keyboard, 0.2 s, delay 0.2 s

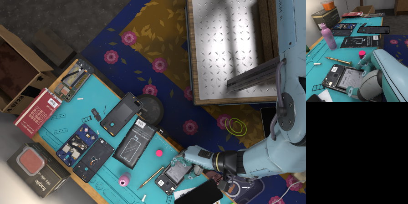R 80 865 -129, -47 72 -52, -74 0 68, 29, tips 15 16 124, 15 77 125, 6 43 74, -10 40 66, -21 39 60. Camera 892, -2 99 12, 100 2 0

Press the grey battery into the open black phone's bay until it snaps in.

-
